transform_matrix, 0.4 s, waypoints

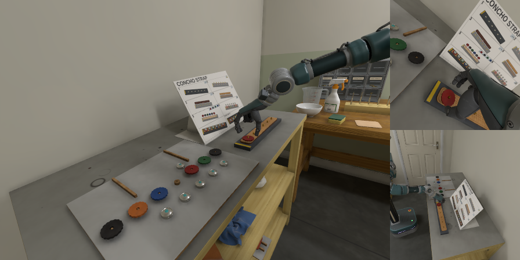R 436 -485 59, 1 1 -100, 98 -21 0, 57, tips 15 11 124, 24 82 126, 6 82 125, -10 41 65, -21 38 58. Base. Camera 283 194 352, 47 -80 -37, -88 -47 -9
matrix: 0.213 0.977 0.006 0.436 0.977 -0.213 0.005 -0.485 0.006 0.004 -1.000 0.059; gripper: 0.057; thumb: 0.015 0.011 0.124; index: 0.024 0.082 0.126; middle: 0.006 0.082 0.125; ring: -0.010 0.041 0.065; little: -0.021 0.038 0.058
base: 0.000 0.000 0.000

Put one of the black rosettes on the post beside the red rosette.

matrix: 0.213 0.977 0.005 0.483 0.977 -0.213 0.006 -0.336 0.007 0.004 -1.000 0.082; thumb: 0.016 0.010 0.124; index: 0.024 0.083 0.126; ring: -0.010 0.040 0.066; little: -0.021 0.039 0.059
